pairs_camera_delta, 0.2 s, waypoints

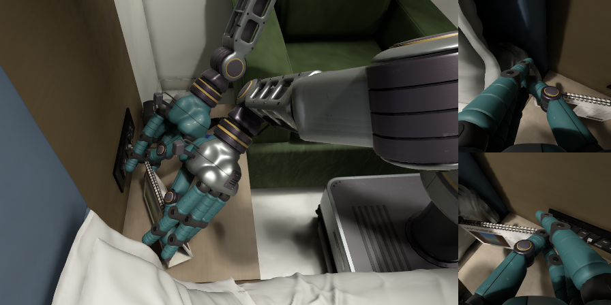R -219 39 908, -63 77 12, -57 -55 61, 0, tips 0 42 221, 37 14 249, 0 58 250, -37 16 249. L -143 167 743, -60 80 6, -59 -49 64, 0, tips 0 -26 228, 37 -14 249, 0 -50 253, -37 -16 249. Camera 893, -1 -65 -76

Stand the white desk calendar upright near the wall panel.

R: position x=+1 y=+0 z=-1 rotation rx=-0.5 ry=+1.7 rz=+1.9 thumb thumb_x=+0 thumb_y=+24 thumb_z=-21 index index_x=+0 index_y=+1 index_z=+0 middle middle_x=+0 middle_y=-30 middle_z=+0 ring ring_x=+0 ring_y=-18 ring_z=-5 | L: position x=-10 y=-4 z=+4 rotation rx=+1.0 ry=-0.3 rz=+0.4 thumb thumb_x=+0 thumb_y=-30 thumb_z=-26 middle middle_x=+0 middle_y=+23 middle_z=-2 ring ring_x=+0 ring_y=+19 ring_z=-6
